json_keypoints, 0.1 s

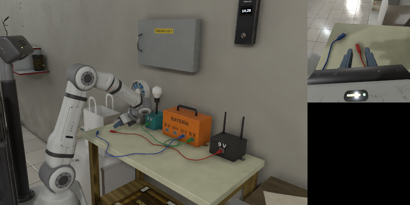R 409 277 52, -39 68 -62, 86 50 0, 32. Camera -4 -980 551, 43 86 -27, 90 -44 2
{"arm": {"points": [456.3, 195.6, 126.4, 386.6, 263.9, 52.0, 431.3, 289.9, 51.9]}}

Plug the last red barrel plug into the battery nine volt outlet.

{"arm": {"points": [454.6, 197.5, 126.4, 385.0, 265.9, 52.0, 429.7, 291.8, 51.9]}}
